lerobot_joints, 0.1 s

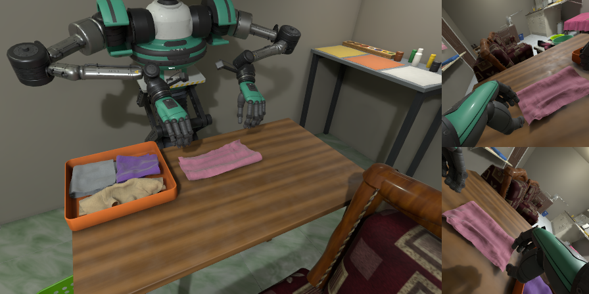R joints 84 61 -93 137 26 -69 77, 455 -115 84, 17 3 -99, 97 18 17, 34, tips 15 23 124, 21 71 125, 4 72 125, -13 72 122, -28 74 110. L joints 67 65 -75 137 28 -64 85, 457 108 92, 13 -26 -96, -99 0 -14, 30, tips 14 -24 124, 21 -69 125, 4 -70 126, -13 -70 122, -27 -71 109. Torso joints 198. Base. Camera 1140 -333 541, -73 38 -56, 46 89 1
{"right_j1.pos": 83.8, "right_j2.pos": 61.3, "right_j3.pos": -93.0, "right_j4.pos": 136.6, "right_j5.pos": 26.1, "right_j6.pos": -68.5, "right_j7.pos": 77.3, "right_grip.pos": 35, "right_thumb_x.pos": 14.8, "right_thumb_y.pos": 22.6, "right_thumb_z.pos": 123.9, "right_index_x.pos": 21.0, "right_index_y.pos": 71.4, "right_index_z.pos": 125.0, "right_middle_x.pos": 4.1, "right_middle_y.pos": 71.8, "right_middle_z.pos": 125.2, "right_ring_x.pos": -12.8, "right_ring_y.pos": 71.9, "right_ring_z.pos": 121.9, "right_little_x.pos": -27.5, "right_little_y.pos": 73.6, "right_little_z.pos": 109.6, "left_j1.pos": 66.8, "left_j2.pos": 64.8, "left_j3.pos": -75.0, "left_j4.pos": 136.7, "left_j5.pos": 28.1, "left_j6.pos": -63.6, "left_j7.pos": 84.5, "left_grip.pos": 32, "left_thumb_x.pos": 14.5, "left_thumb_y.pos": -24.2, "left_thumb_z.pos": 124.5, "left_index_x.pos": 21.1, "left_index_y.pos": -69.4, "left_index_z.pos": 125.5, "left_middle_x.pos": 3.9, "left_middle_y.pos": -69.6, "left_middle_z.pos": 125.6, "left_ring_x.pos": -12.6, "left_ring_y.pos": -69.5, "left_ring_z.pos": 121.7, "left_little_x.pos": -27.5, "left_little_y.pos": -71.4, "left_little_z.pos": 109.3, "t1.pos": 198.1, "forward.pos": 0.0, "left.pos": 0.0, "turn_left.pos": 0.0}

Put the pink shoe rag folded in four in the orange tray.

{"right_j1.pos": 85.4, "right_j2.pos": 61.7, "right_j3.pos": -92.7, "right_j4.pos": 133.9, "right_j5.pos": 32.0, "right_j6.pos": -61.0, "right_j7.pos": 67.9, "right_grip.pos": 39, "right_thumb_x.pos": 14.8, "right_thumb_y.pos": 20.5, "right_thumb_z.pos": 123.9, "right_index_x.pos": 21.0, "right_index_y.pos": 73.4, "right_index_z.pos": 125.0, "right_middle_x.pos": 4.1, "right_middle_y.pos": 73.5, "right_middle_z.pos": 125.2, "right_ring_x.pos": -12.8, "right_ring_y.pos": 74.0, "right_ring_z.pos": 121.8, "right_little_x.pos": -27.5, "right_little_y.pos": 75.9, "right_little_z.pos": 109.6, "left_j1.pos": 66.7, "left_j2.pos": 64.7, "left_j3.pos": -75.0, "left_j4.pos": 136.7, "left_j5.pos": 28.1, "left_j6.pos": -63.5, "left_j7.pos": 84.5, "left_grip.pos": 31, "left_thumb_x.pos": 14.6, "left_thumb_y.pos": -24.0, "left_thumb_z.pos": 124.5, "left_index_x.pos": 21.0, "left_index_y.pos": -69.5, "left_index_z.pos": 125.5, "left_middle_x.pos": 3.9, "left_middle_y.pos": -69.1, "left_middle_z.pos": 125.5, "left_ring_x.pos": -12.6, "left_ring_y.pos": -69.2, "left_ring_z.pos": 121.7, "left_little_x.pos": -27.4, "left_little_y.pos": -71.6, "left_little_z.pos": 109.3, "t1.pos": 198.0, "forward.pos": 0.0, "left.pos": 0.0, "turn_left.pos": 0.0}
